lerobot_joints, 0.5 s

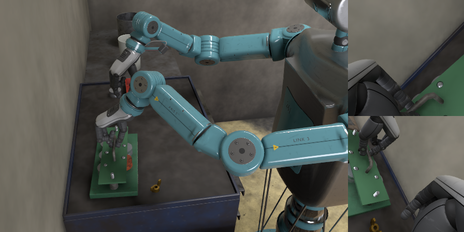R joints 78 24 -39 75 58 -87 -1, 631 -166 137, 0 0 -100, 83 56 0, 16, tips 15 25 124, 15 69 126, 6 43 74. L joints 81 0 -52 59 29 -84 43, 661 25 86, 1 0 -100, -100 0 -1, 0, tips 15 -35 124, 17 -52 125, 6 -44 74. Torso joints 321. Base. Camera 556 764 688, -7 -82 -57, -100 9 1
{"right_j1.pos": 78.1, "right_j2.pos": 23.8, "right_j3.pos": -39.0, "right_j4.pos": 74.6, "right_j5.pos": 57.7, "right_j6.pos": -86.7, "right_j7.pos": -1.4, "right_grip.pos": 17, "right_thumb_x.pos": 15.4, "right_thumb_y.pos": 25.4, "right_thumb_z.pos": 124.1, "right_index_x.pos": 15.0, "right_index_y.pos": 69.2, "right_index_z.pos": 125.5, "right_middle_x.pos": 6.3, "right_middle_y.pos": 43.2, "right_middle_z.pos": 73.9, "left_j1.pos": 80.8, "left_j2.pos": 0.0, "left_j3.pos": -52.3, "left_j4.pos": 59.0, "left_j5.pos": 28.6, "left_j6.pos": -84.3, "left_j7.pos": 43.1, "left_grip.pos": 0, "left_thumb_x.pos": 15.1, "left_thumb_y.pos": -34.8, "left_thumb_z.pos": 124.3, "left_index_x.pos": 16.5, "left_index_y.pos": -52.2, "left_index_z.pos": 125.5, "left_middle_x.pos": 6.2, "left_middle_y.pos": -43.8, "left_middle_z.pos": 73.8, "t1.pos": 320.6, "forward.pos": 0.0, "left.pos": 0.0, "turn_left.pos": 0.0}

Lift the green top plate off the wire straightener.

{"right_j1.pos": 78.0, "right_j2.pos": 23.9, "right_j3.pos": -39.1, "right_j4.pos": 74.9, "right_j5.pos": 57.4, "right_j6.pos": -86.8, "right_j7.pos": -0.7, "right_grip.pos": 36, "right_thumb_x.pos": 15.4, "right_thumb_y.pos": 12.3, "right_thumb_z.pos": 124.1, "right_index_x.pos": 15.0, "right_index_y.pos": 80.2, "right_index_z.pos": 125.5, "right_middle_x.pos": 6.4, "right_middle_y.pos": 43.2, "right_middle_z.pos": 74.1, "left_j1.pos": 83.4, "left_j2.pos": -0.1, "left_j3.pos": -50.9, "left_j4.pos": 58.9, "left_j5.pos": 29.7, "left_j6.pos": -86.8, "left_j7.pos": 42.0, "left_grip.pos": 0, "left_thumb_x.pos": 16.1, "left_thumb_y.pos": -48.8, "left_thumb_z.pos": 120.3, "left_index_x.pos": 18.5, "left_index_y.pos": -40.2, "left_index_z.pos": 120.5, "left_middle_x.pos": 6.2, "left_middle_y.pos": -43.8, "left_middle_z.pos": 68.5, "t1.pos": 320.7, "forward.pos": 0.1, "left.pos": 0.1, "turn_left.pos": 0.0}
